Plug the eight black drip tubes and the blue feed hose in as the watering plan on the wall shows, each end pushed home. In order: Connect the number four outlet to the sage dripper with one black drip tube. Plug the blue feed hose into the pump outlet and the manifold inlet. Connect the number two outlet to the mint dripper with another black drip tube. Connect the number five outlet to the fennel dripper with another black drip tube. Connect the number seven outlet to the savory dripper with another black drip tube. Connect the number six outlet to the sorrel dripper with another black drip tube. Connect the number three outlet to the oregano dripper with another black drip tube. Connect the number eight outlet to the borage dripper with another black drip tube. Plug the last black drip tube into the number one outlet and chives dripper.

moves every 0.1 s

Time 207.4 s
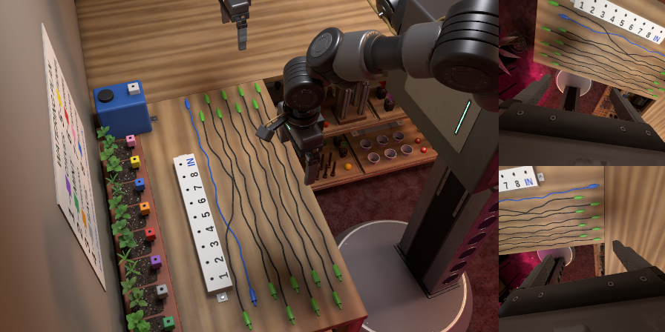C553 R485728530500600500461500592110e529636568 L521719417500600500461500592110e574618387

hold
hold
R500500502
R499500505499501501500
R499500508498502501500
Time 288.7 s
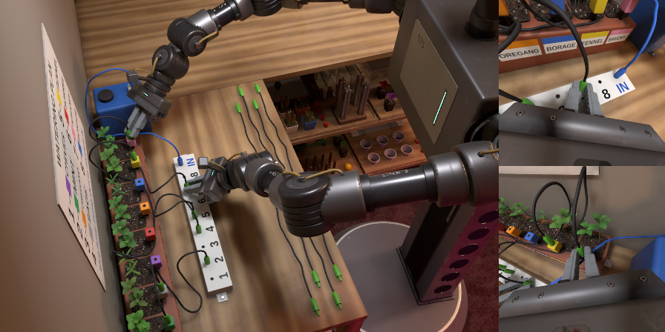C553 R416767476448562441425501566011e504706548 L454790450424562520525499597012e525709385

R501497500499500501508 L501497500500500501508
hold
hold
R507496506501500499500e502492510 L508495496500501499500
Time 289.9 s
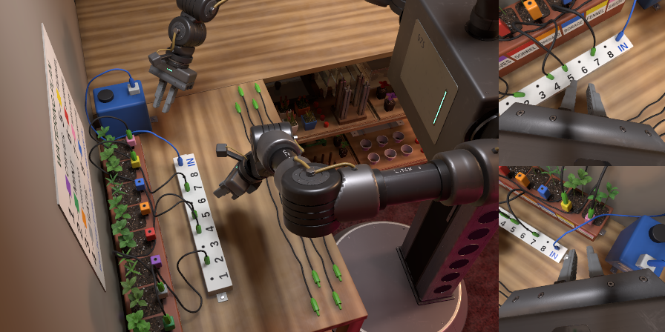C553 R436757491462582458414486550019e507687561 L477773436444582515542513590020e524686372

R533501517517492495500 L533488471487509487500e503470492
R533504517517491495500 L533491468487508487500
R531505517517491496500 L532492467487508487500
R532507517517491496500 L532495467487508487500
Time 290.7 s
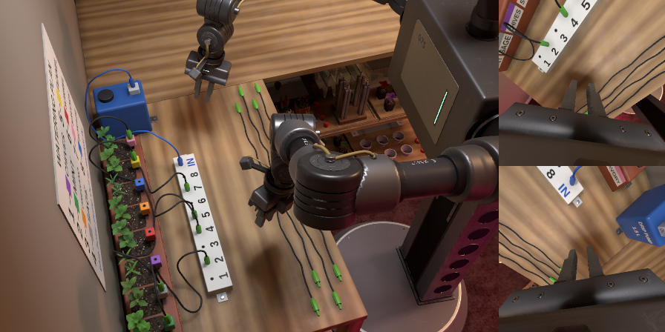C553 R464763507478598498404479517019e507676559 L506768409479597491570521569020e528669365

R529516516517491495500e493492483 L531507465487508487500
R528517517517492496500e492493480 L530509465486508487500
R527518517517492496500e492494479 L528510467487509487500
R526519516517492495500e490495473 L526513469487509487500e497503509
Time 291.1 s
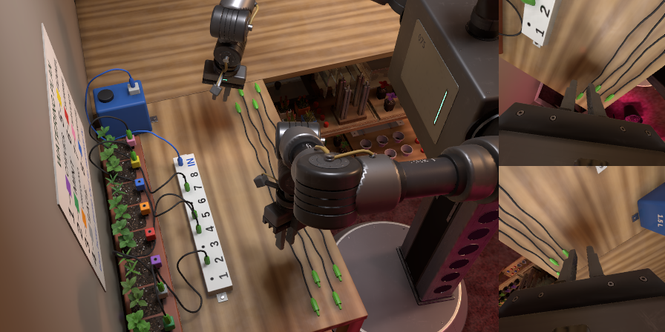C553 R474769513482597516402481503019e504674552 L517771397494597477580519557020e528669364

R524519515517492495500e489499470 L525515470487508487500e496501516
R521520513517492496500e490504468 L522516472487508488500e494505518
R519522513517492496500e489507462 L520517475488508488500e494513517
R516521512517492495500e490509461 L517517478488508488500
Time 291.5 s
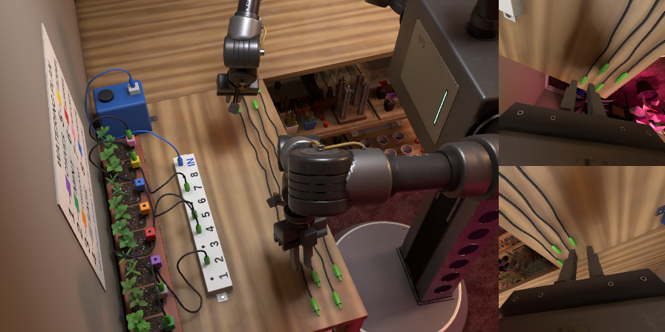C553 R483779520484590540402489485019e501675538 L528779385509591459590511543020e526672371

R514520511517492495500e491516461 L515518479487508488500
R511519509516492496500 L513519483488508488500
R508518507515492496500e495522462 L510517488489508489500e495519534
R506516505511494497500e497517466 L506516493492506492500e497514531
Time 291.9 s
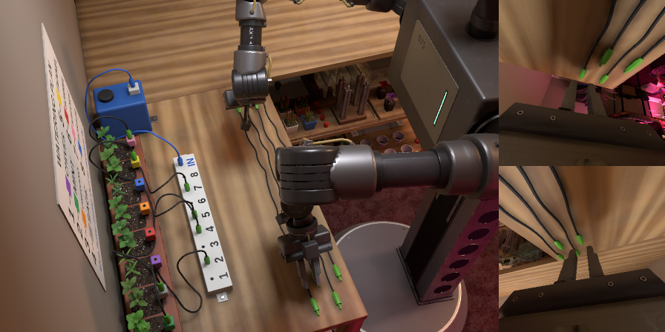C553 R487787524483581557404499473019e498683523 L532786379518581444595501532020e523681381

R503511503506497499500e499508477 L503511496495503496500e498509519
R502507501e500505487 L502508498
R501503500
L500501500
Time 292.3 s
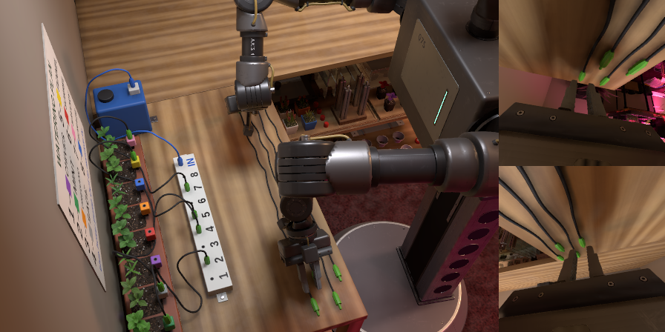C553 R488789524482579559404500471019e498685516 L533789378519579441595500530020e522684386

hold
R499500500
hold
hold
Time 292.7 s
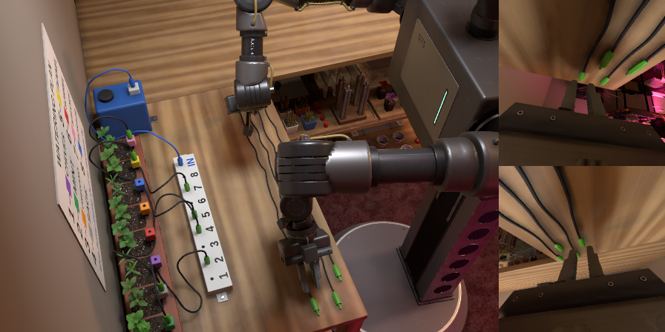C553 R488789524482579559404500471019e498685517 L533789378519579442595500530020e522684386

R498508506 L502509494
R496516513 L503517488500501500500
R496520516 L504520486
R496518514 L503517488
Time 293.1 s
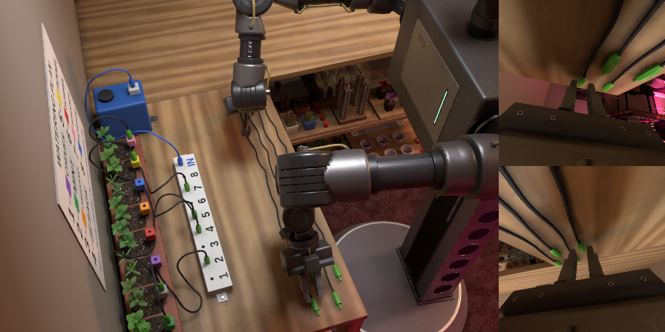C553 R486795529482579559404500472019e498689519 L534795374518579441596500530020e522688383

R498512509 L502512491
R500507505 L502507494
R500502502500500500500 L501502497500500500500
hold
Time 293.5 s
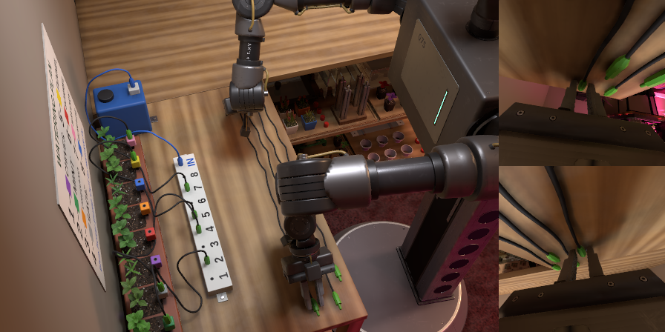C553 R486798531482579559404500472019e498692521 L535798372518579441595500530020e523691381

R500500500
L500500501
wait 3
R500500500500500500481 L500500500500500500481
hold
hold
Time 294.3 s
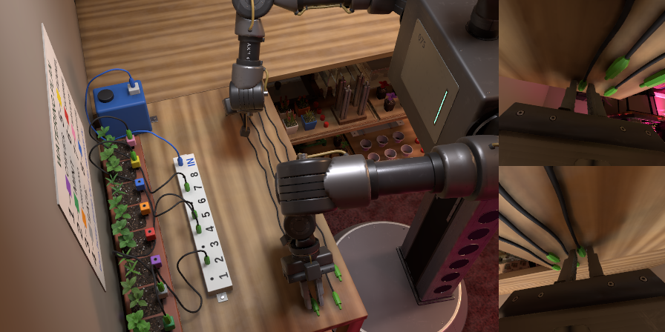C553 R485798531482579559404500472017e498692521 L535798372519579441595500530020e523691382

hold
hold
hold
R498488496499500500500 L496489501501499501500
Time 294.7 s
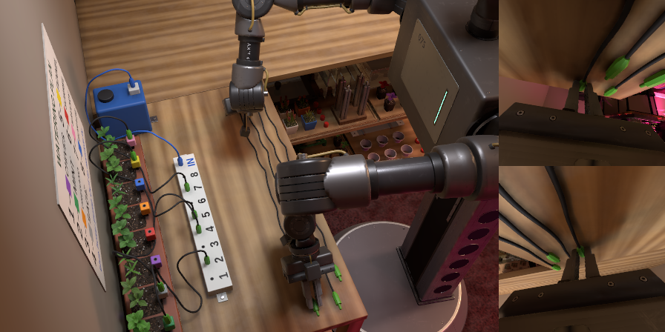C553 R485798531482579559404500472011e498692521 L535798372519579441595500530012e523691382

R495469490497501501500 L487469504502498502500
R491453484494503502500e501457507 L479454506504497504500
R489449481491505502500e504451513 L475449508507495507500
R486450479488507503500e507453518 L472451507509494509500e510448479
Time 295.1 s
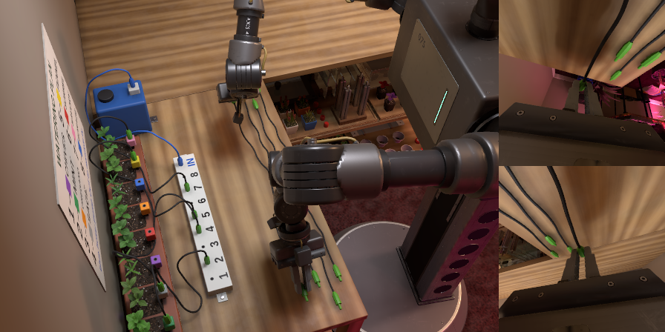C553 R482780524483584552403495476011e498677524 L526780374515584448593505535012e524675377

R484453477487507503500e509458520 L469454507509494509500e513451479
R481454475486507503500e510462518 L466455507509494509500e515456479
R480456473486507503500e511467515 L465457508510493509500e516463480
R478457470485507504500e511470513 L462458508510493510500
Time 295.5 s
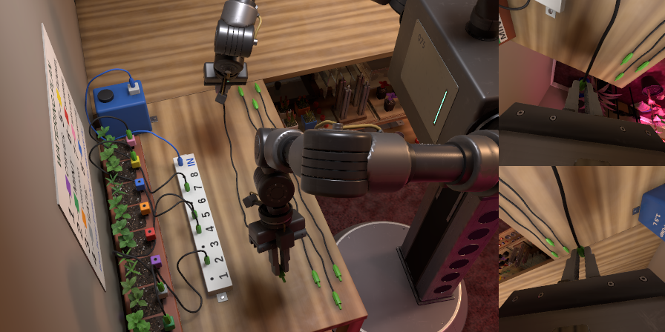C553 R474761513484592536401487488011e502661532 L512761377507592461589512545012e530657368

R477460467484508504500 L460459507511493510500
R477464465484508504500 L458461508511493511500
R476468463483508504500 L455463509511492512500
R476473462483508505500 L453466510511492512500
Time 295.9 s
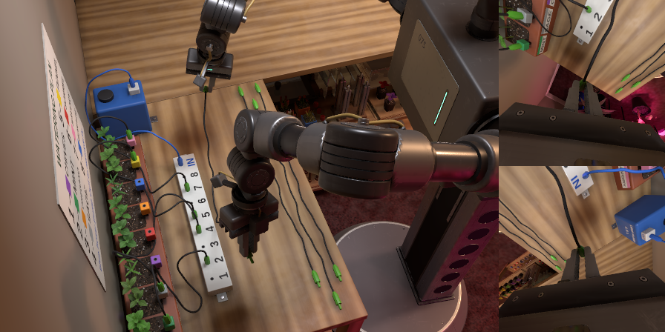C553 R465746498482597515402482503011e505653535 L494745380496597475581518556012e536647362

R477477461483509505500 L452469511512492512500
R480483461483509505500 L452472512513492513500e504495495
R482488460483508504500 L453476513513491513500
R484494460483508504500 L455480513513491513500
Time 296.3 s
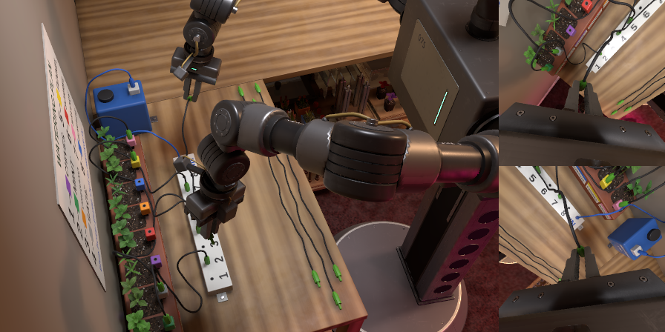C553 R458740482478597494404479520011e505654535 L474734384480598491569521569012e538645360

R485498461483508505500e496511501 L458485514513491513500
R488504462483508505500e496514503 L460490515513491513500
R491508462483508505500 L463494516513492513500
R494513463483508504500 L466499516512492513500
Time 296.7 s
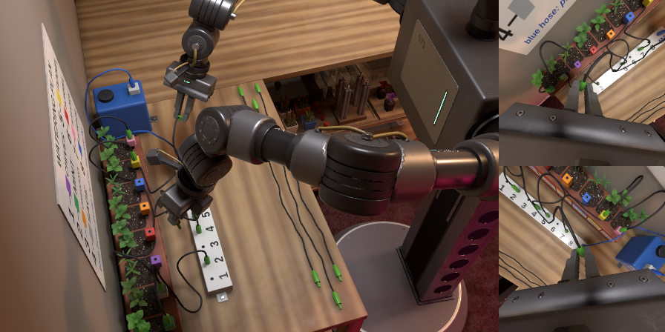C553 R453742466470592475409481536011e503659535 L458730390463593504557519580012e537649358

R496517465482509504500 L469502517512491513500
R498521467482509505500 L472507517513491513500
R500525469483508505500 L475511517513491513500e496523489
R502529471483508505500 L479515516513492513500e496524489
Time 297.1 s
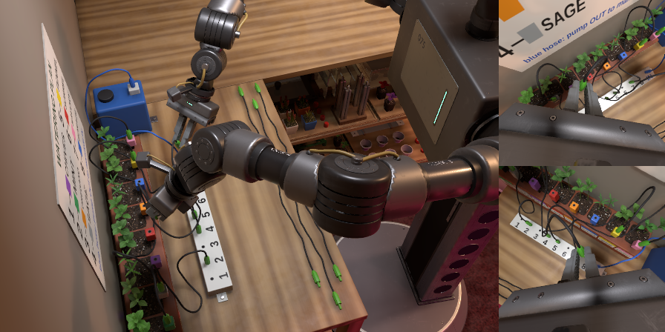C553 R453751452461582457415487551011e501673537 L446733396445583513542514589012e535658355

R504532473483508505500 L483519516513492513500
R505535476483508505500e499546506 L486523515513491513500
R506537480483508505500e502550506 L488527514513491513500
R507539485485507504500e504550504 L491530512512493512500
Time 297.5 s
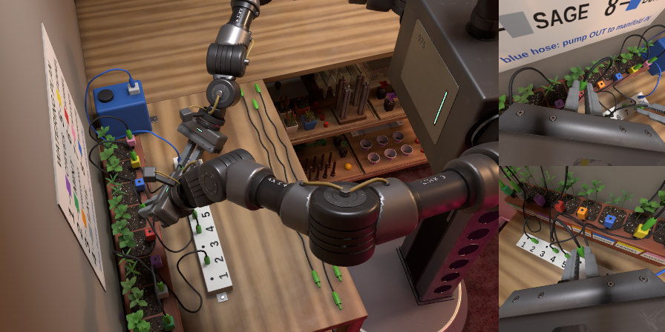C553 R455765443451568445423496563011e500691538 L440743402429568518529504596012e533671351

R507540489489505503500e505545501 L494534509509494509500
R506538492493503502500 L497534507506496506500
R505531496 L499530504
R503520499 L500520502
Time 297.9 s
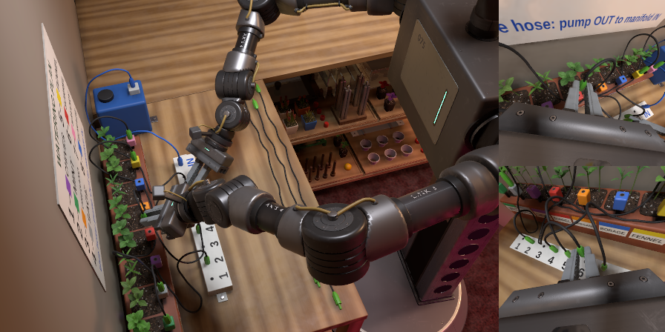C553 R457779440448562441425500566011e502706538 L438755404424562520525500597012e532684350

R502511500 L501510501
L501503501
hold
R501500500
hold
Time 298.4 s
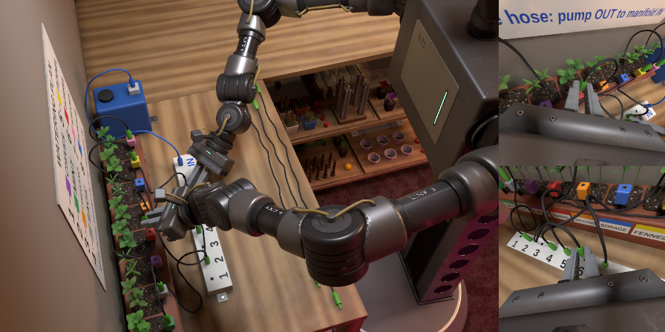C553 R457781440448562441425500566011e502709538 L438757404424562520525500597012e532686350

L500500500
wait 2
R501507500 L502507500
R501514501500500501500 L502513500e498506500
R501515500 L502515500e499507501
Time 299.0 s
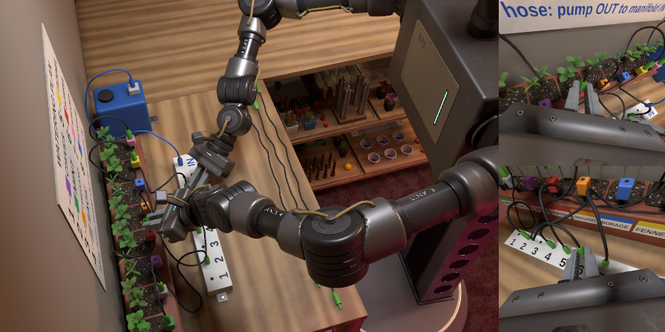C553 R458783440448562441425500566011e503711537 L439759404424562520525500597012e532688350

R499511500 L500511500e499505502
R500511500 L500511500
R500512500 L500511500
R500508500 L500508500
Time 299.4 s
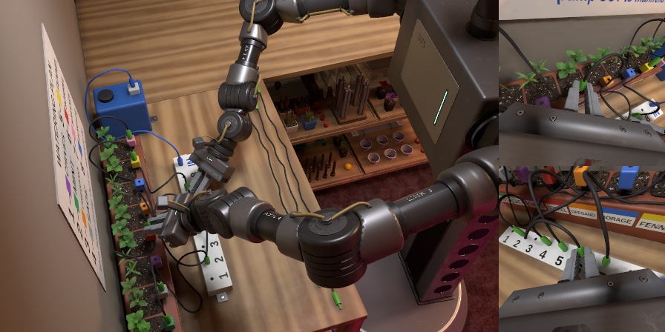C553 R457788440447561441425499566011e503714537 L439764404424561520525500597012e531690351

hold
hold
L500506500
R500506500
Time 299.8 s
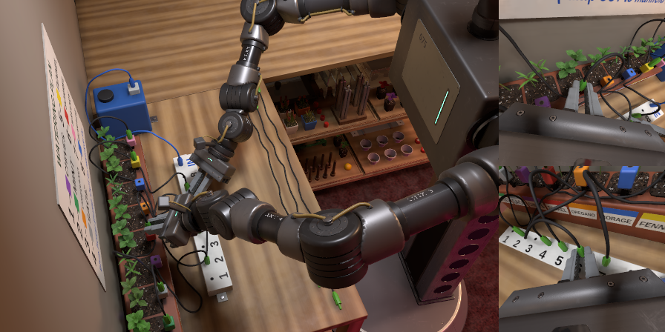C553 R458788440447560441425499566011e504715537 L439764404423561520524500597012e531691351

R500510500 L500511500
R500517500502500497500e499503492 L500519500499501496500
R500522500503500496500 L500523500499501495500
R500525500504500496500 L500528500499500494500
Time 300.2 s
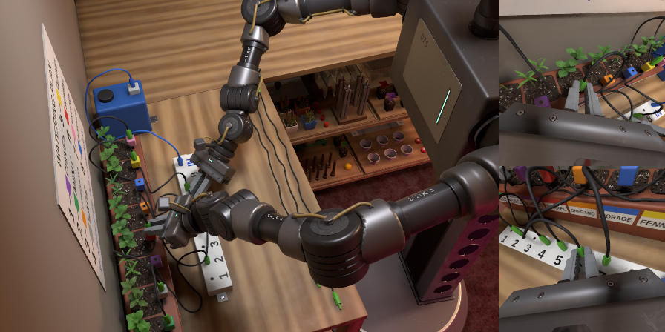C553 R457789440446560441425499567011e503715535 L439765404423561520525500597012e531693352

R500528500 L500530500499500493500
R500528500504499495500 L500527500
R500528500 L500528500
R500524500
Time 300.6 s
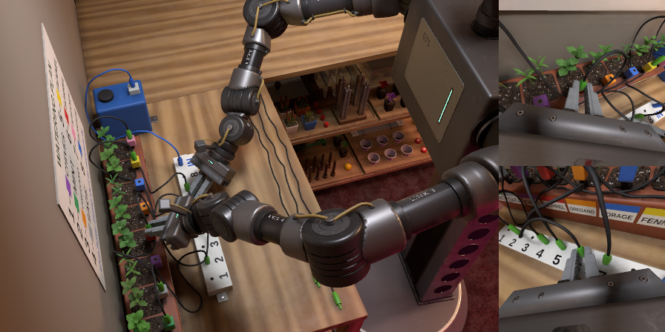C553 R457790440446560441426499567011e504716535 L439766404423560519524500597012e531694352

R500517500503499496500 L500520500498502494500
R500504500502499497500 L500506500499502497500e500492499
R500498500501499498500 L500498500500501498500
R500497500 L501497500
